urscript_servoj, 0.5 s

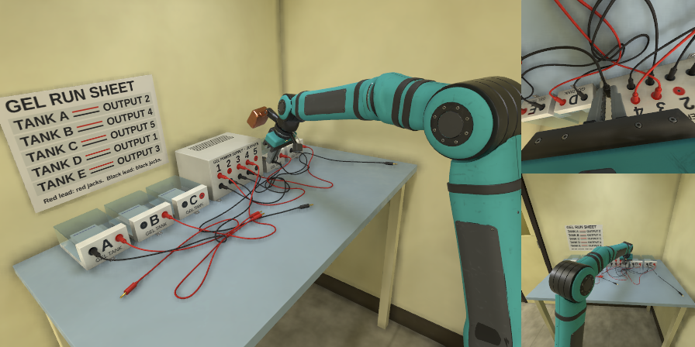R joints 35 12 90 12 50 -25, 759 -446 94, 48 -14 -86, 27 96 -1, 11. Camera 258 506 505, 46 -80 -40, -88 -47 -7
servoj([0.6113, 0.2173, 1.5623, 0.2113, 0.8656, -0.4355])
rq_move(231)

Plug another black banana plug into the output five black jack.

servoj([0.6101, 0.2568, 1.5441, 0.2625, 0.8644, -0.5188])
rq_move(255)
